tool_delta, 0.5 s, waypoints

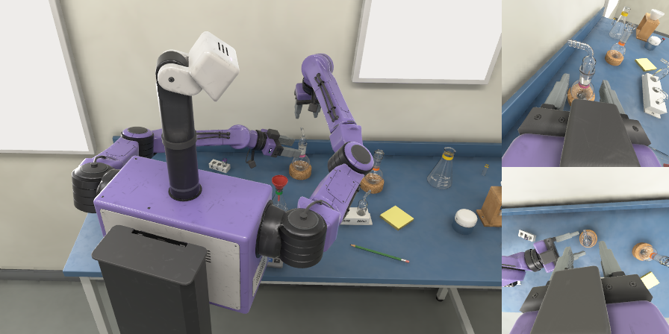R 186 789 1285, -5 94 34, 99 1 12, 50. L 152 927 1282, 90 38 24, 25 1 -97, 60. Base. Camera 1047, 0 62 78, 100 -1 0

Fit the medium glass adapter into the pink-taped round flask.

R500499500499500500500 L500500451498500498500 B500500500
